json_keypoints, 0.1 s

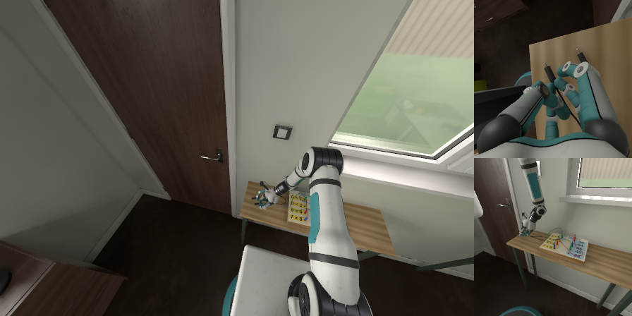R 513 184 63, -24 57 -79, 33 -71 -62, 15, tips 0 28 100, 24 -8 146, 9 5 144, -8 4 144, -23 -8 146. Base. Camera 21 208 1016, 65 17 -74, 25 -97 0
{"arm": {"points": [542.3, 115.2, 157.8, 507.4, 196.0, 74.3, 519.1, 171.1, 52.7], "thumb": [0.0, 27.6, 99.7], "index": [23.7, -7.9, 146.2], "middle": [8.6, 4.6, 144.2], "ring": [-8.0, 4.4, 144.2], "little": [-23.3, -7.8, 146.2]}, "base": [0.0, 0.0, 0.000]}

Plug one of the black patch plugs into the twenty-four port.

{"arm": {"points": [533.8, 101.7, 198.0, 505.3, 166.7, 100.6, 514.2, 152.0, 90.3], "thumb": [0.0, 27.5, 99.0], "index": [23.6, -7.9, 146.3], "middle": [0.5, 3.9, 141.3], "ring": [0.0, 2.9, 141.0]}}
